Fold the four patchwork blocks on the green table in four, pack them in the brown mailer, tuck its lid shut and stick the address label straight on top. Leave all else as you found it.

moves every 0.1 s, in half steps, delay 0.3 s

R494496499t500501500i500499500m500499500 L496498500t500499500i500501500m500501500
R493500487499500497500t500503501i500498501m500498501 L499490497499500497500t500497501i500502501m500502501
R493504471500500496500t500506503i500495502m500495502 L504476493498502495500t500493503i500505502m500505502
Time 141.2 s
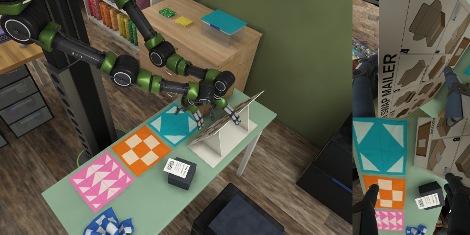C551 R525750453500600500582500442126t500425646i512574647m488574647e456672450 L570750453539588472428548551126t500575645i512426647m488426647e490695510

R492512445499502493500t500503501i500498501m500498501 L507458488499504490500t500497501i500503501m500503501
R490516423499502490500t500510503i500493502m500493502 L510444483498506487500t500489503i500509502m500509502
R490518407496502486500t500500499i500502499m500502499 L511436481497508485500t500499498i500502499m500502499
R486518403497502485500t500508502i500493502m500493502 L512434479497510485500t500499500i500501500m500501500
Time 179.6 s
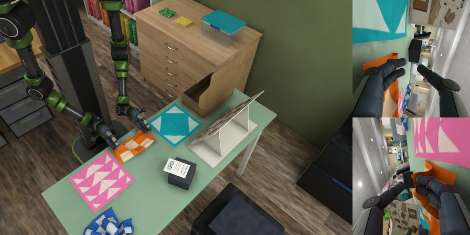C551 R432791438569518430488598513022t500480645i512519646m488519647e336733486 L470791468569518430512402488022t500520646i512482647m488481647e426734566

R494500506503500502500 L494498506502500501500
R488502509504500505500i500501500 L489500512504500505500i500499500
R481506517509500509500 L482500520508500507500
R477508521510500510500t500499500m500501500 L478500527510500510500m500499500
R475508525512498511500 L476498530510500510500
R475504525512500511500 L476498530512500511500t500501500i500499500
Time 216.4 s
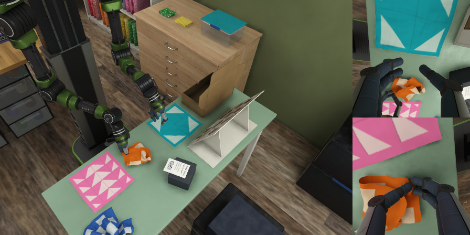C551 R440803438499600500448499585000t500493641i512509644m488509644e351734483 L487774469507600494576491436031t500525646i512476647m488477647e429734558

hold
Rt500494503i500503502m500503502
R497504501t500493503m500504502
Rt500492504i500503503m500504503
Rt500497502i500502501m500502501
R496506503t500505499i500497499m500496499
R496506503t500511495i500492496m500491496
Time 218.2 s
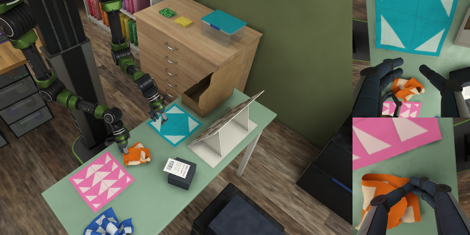C551 R440803438499600500448499585000t500496642i512505644m488507644e352734483 L487774469507600494576491436031t500525646i512476647m488477647e429734558

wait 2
R497488501498500499500
R499472502495500497500
R502446501491498495500m500482491
R503426502490498494500i500485492
R505414503488496493500
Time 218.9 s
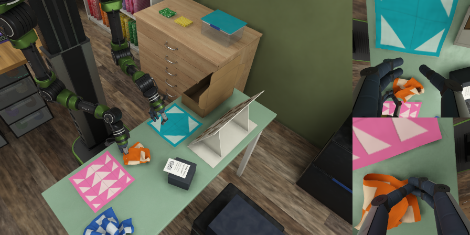C551 R440803438499600500448499585000t500499641i512503643m488506644e351734483 L487774469507600494576491436031t500525646i512476647m488477647e429734558

R508410502487496490500
R512412500485498489500
R515412497482498488500
R522414498480498487500
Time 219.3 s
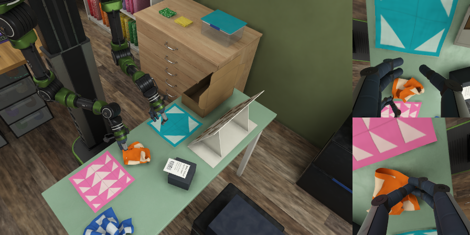C551 R441793438503600495447505585000t500499641i512502643m488505644e349734484 L487774469507600494576491436031t500525646i512476647m488477647e429734558

R527414497478498486500
R531416497478498486500
R534416496478496486500
R534416496478496486500
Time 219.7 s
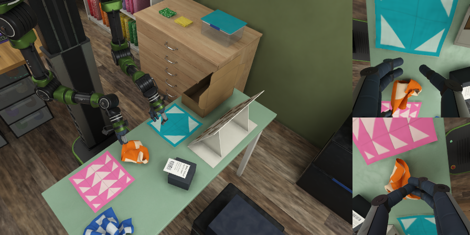C551 R443779437509599486446516583000t500499640i512502643m488505644e347734485 L487774469507600495576491436031t500525646i512476647m488477647e429734558

R532416495478496486500
R528414495478498486500
R523414497477498485500
R520414497477500485500
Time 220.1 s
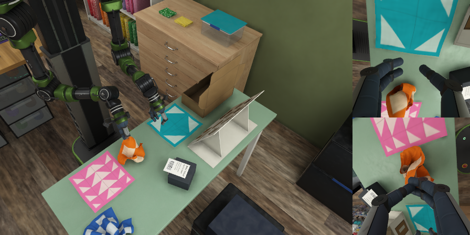C551 R449766436517595475447530579000t500499640i512502643m488505644e348734485 L487774469507600494576491436031t500525646i512476647m488477647e429734558

R517414498477500485500
R515412497477500485500m500481490
R514412499477500485500
R513412498478500483500
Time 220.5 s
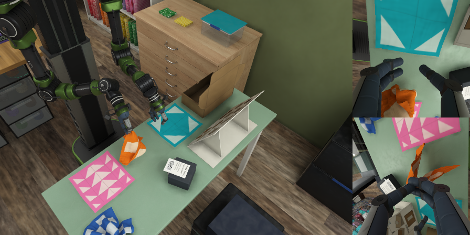C551 R453752435525590464449544574000t500499640i512503643m488506644e349734484 L487774469507600495576491436031t500525646i512476647m488477647e429734558

R512412500478500483500
R508416498478500486500
R507422499480500487500
R504436500484500489500
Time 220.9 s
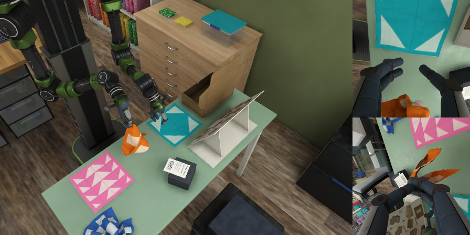C551 R456738434532582453453557568000t500499640i512503643m488505644e350734484 L487774469507600495576491436031t500525646i512476647m488477647e429734558

R503448499487500490500
R500468500
R500482500
hold
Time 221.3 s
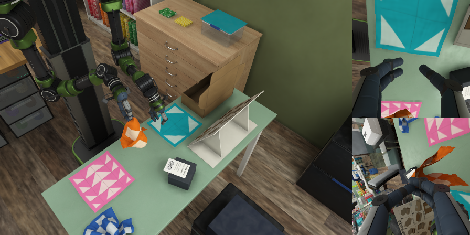C551 R458726434538574444458568561000t500500640i512503643m488505644e352734484 L487774469507600494576491436031t500525646i512476647m488477647e429734558

hold
hold
hold
hold
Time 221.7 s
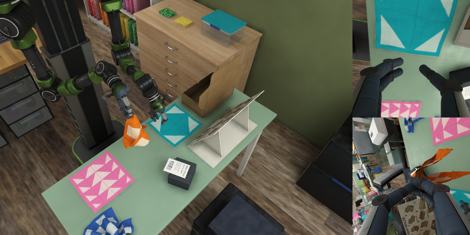C551 R458722434540571442460571558000t500500640i512503643m488505644e352734484 L487774469507600494576491436031t500525646i512476647m488477647e429734558

hold
hold
hold
hold
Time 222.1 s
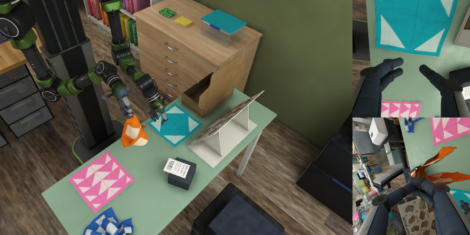C551 R458722434540571442460571558000t500500640i512503643m488505644e353734484 L487774469507600494576491436031t500525646i512476647m488477647e429734558

hold
hold
hold
hold
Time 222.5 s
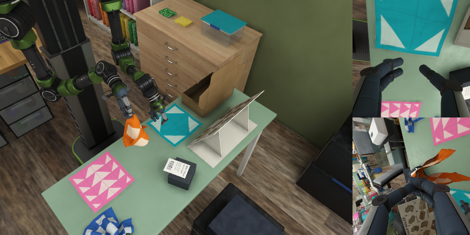C551 R458722434540571442460571558000t500500640i512503643m488505644e353734484 L487774469507600494576491436031t500525646i512476647m488477647e429734558

hold
hold
hold
hold
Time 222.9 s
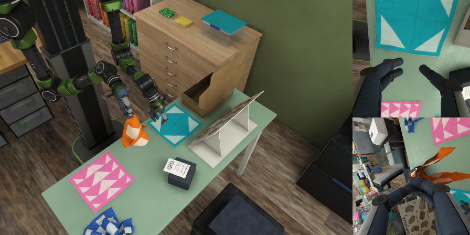C551 R458722434540571442460571558000t500500640i512503643m488505644e353734484 L487774469507600494576491436031t500525646i512476647m488477647e429734558

hold
hold
hold
hold
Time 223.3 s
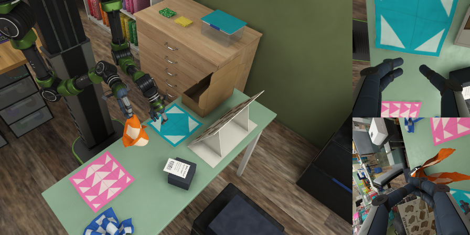C551 R458722434540571442460571558000t500500640i512503643m488505644e353734484 L487774469507600494576491436031t500525646i512476647m488477647e429734558

hold
hold
hold
hold
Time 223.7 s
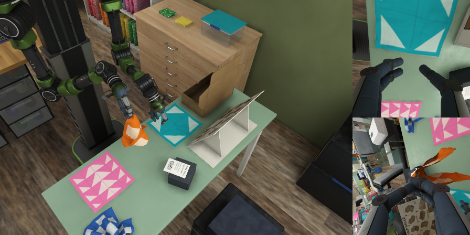C551 R458722434540571442460571558000t500500640i512503643m488505644e353734484 L487774469507600494576491436031t500525646i512476647m488477647e429734558

hold
hold
hold
hold
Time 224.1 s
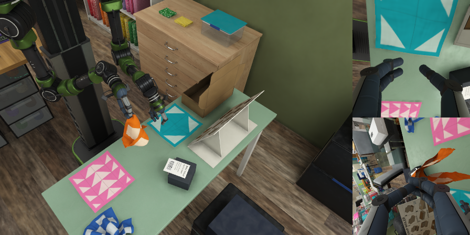C551 R458722434540571442460571558000t500500640i512503643m488505644e353734484 L487774469507600494576491436031t500525646i512476647m488477647e429734558

hold
hold
hold
hold
hold
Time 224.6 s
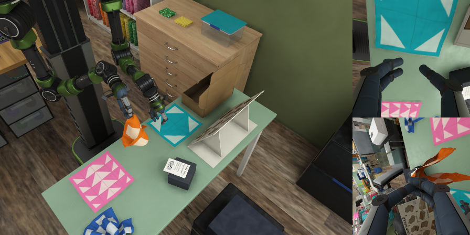C551 R458722434540571442460571558000t500500640i512503643m488505644e353734484 L487774469507600494576491436031t500525646i512476647m488477647e429734558

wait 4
R502510501
R505522498502498501500
R511540497504498505500
R514552496506498506500
R515560494507498504500
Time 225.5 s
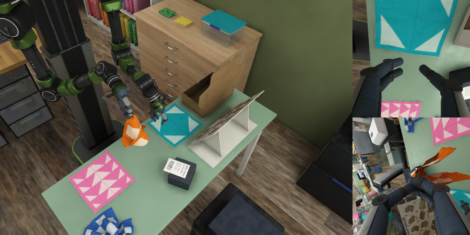C551 R459722434540571442460571558000t500500640i512503643m488505644e352734484 L487774469507600494576491436031t500525646i512476647m488477647e429734558

R515562494507498504500
R513564493507498504500
R512562495509498505500
R510562494508498507500
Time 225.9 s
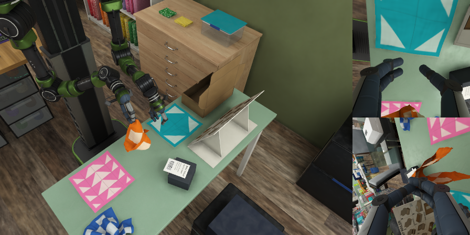C551 R461731433539574444457568560000t500500640i512503643m488505644e352734484 L487774469507600494576491436031t500525646i512476647m488477647e429734558

R509560496508498507500
R507558495506498506500
R506556497507498504500
R504556497507498504500
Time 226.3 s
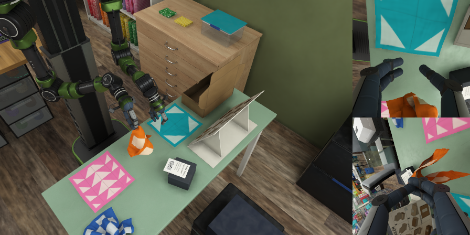C551 R463741432537577448455564563000t500500640i512503643m488505644e353734484 L487774469507600494576491436031t500525646i512476647m488477647e429734558

R501554498509498505500
R499554497509498505500
R496552495508498507500
R490550490506496506500
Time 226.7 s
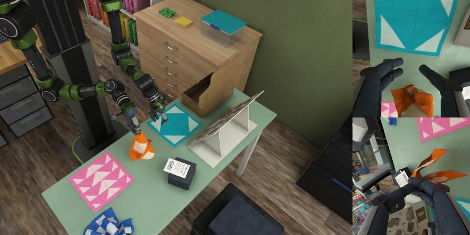C551 R464750431535580451453560564000t500500640i512503643m488505644e353734484 L487774469507600494576491436031t500525646i512476647m488477647e429734558

R484550484506496506500
R477548476509496505500
R473548471509496505500 L497498501
R468546466509496505500
